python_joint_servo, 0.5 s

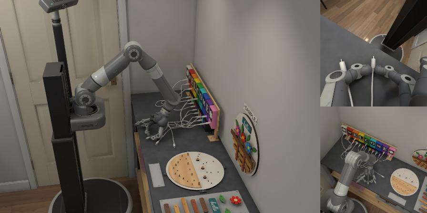R joints -3 44 -6 106 -32 76 -137, 428 -79 858, -57 -21 -79, -47 87 11, 4, tips 0 -16 158, 30 123 159, 0 12 160, -30 123 158. Torso joints 765. Base. Camera 215 -1890 2144, 13 85 -50, 99 -16 -1
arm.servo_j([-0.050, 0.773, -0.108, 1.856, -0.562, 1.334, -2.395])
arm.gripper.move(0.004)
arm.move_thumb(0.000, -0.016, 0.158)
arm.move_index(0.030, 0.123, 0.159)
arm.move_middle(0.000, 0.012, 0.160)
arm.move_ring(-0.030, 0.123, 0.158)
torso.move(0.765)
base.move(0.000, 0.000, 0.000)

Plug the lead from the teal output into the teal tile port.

arm.servo_j([-0.050, 0.746, -0.109, 1.860, -0.574, 1.364, -2.412])
arm.gripper.move(0.000)
arm.move_thumb(0.000, 0.003, 0.145)
arm.move_index(0.030, 0.108, 0.170)
arm.move_middle(0.000, -0.018, 0.139)
arm.move_ring(-0.030, 0.110, 0.168)
